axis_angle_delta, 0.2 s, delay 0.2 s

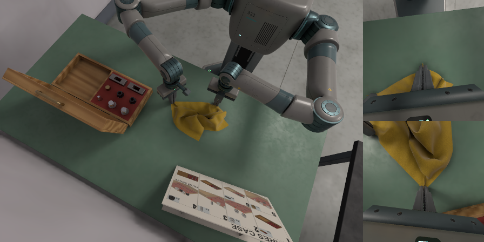R 569 -224 14, 1 1 -100, 91 -41 0, 3. L 475 -21 14, 1 0 -100, -4 100 0, 2. Base. Camera 940 -21 900, -32 -12 -94, -46 89 4

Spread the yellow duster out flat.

right position: 0.4 0.0 5.4; rotation: 0.05 -0.52 -0.85 3.8; gripper: 0.0
left position: 0.8 0.3 6.4; rotation: 0.13 -0.22 -0.97 7.4; gripper: 0.0
base: 0.0 0.0 0.0
